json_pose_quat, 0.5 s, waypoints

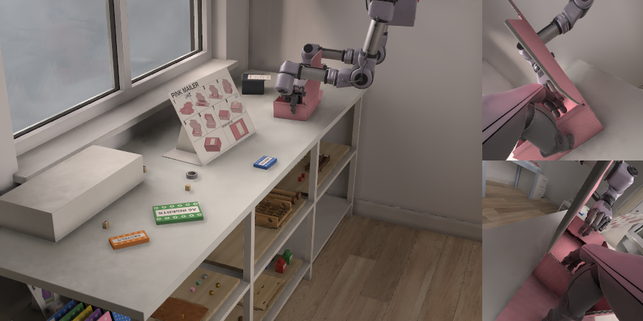R 370 -138 796, -2 2 -100, 9 100 2, 90, tips 16 -7 124, 25 99 126, 5 98 125, -15 99 122, -39 97 106. L 387 75 831, -2 -28 -96, 7 96 -28, 40, tips 15 -24 124, 23 -79 126, 5 -79 125, -11 -40 63, -27 -38 57. Base. Camera -43 2796 1793, 22 -89 -41, -97 -24 1
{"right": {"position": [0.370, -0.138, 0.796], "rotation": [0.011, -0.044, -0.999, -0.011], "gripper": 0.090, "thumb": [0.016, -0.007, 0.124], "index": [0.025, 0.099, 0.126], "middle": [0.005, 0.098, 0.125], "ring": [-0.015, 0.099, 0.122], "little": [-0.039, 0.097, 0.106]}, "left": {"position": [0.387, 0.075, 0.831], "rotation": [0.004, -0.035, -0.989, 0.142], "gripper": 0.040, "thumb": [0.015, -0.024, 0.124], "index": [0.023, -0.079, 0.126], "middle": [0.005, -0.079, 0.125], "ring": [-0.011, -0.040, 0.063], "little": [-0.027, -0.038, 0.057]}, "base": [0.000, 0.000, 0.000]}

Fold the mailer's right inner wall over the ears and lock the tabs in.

{"right": {"position": [0.366, -0.139, 0.784], "rotation": [0.017, -0.047, -0.999, -0.005], "gripper": 0.087, "thumb": [0.014, -0.002, 0.124], "index": [0.025, 0.100, 0.126], "middle": [0.005, 0.101, 0.127]}, "left": {"position": [0.387, 0.067, 0.837], "rotation": [0.008, -0.043, -0.984, 0.170], "gripper": 0.024, "thumb": [0.016, -0.033, 0.122], "index": [0.023, -0.075, 0.125], "middle": [0.005, -0.075, 0.124], "ring": [-0.011, -0.040, 0.062]}}
